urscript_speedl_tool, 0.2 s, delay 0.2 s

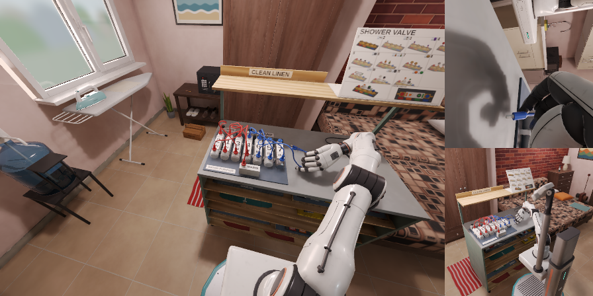R 454 654 555, -57 69 45, -68 -10 -73, 45, tips 20 21 174, 21 112 175, 9 62 106, -14 57 94, -31 56 85. Base. Head 14 43. Camera 1541, 0 69 73, 100 0 0

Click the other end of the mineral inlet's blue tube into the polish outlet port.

speedl(in_tool([-0.012, 0.024, 0.000, 0.01, 0.10, -0.44]), a=5)
rq_move(205)
set_thumb([0.002, 0.010, -0.033])
set_index([0.003, -0.030, 0.003])
set_middle([0.000, 0.000, 0.000])
set_ring([0.000, 0.000, 0.000])
set_little([0.000, 0.000, 0.000])
set_base([0.000, 0.000, 0.00])
set_head([0.00, 0.00])
